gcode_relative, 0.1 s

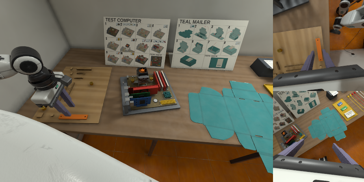R 369 -219 390, 42 3 -91, -34 -92 -19, 128. L 269 413 79, 0 0 -100, -92 -39 0, 36. Base. Camera 140 31 529, 59 26 -77, 40 -92 0

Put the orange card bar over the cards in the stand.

T2 G91 G1 X-0.3 Y1.3 Z-10.8
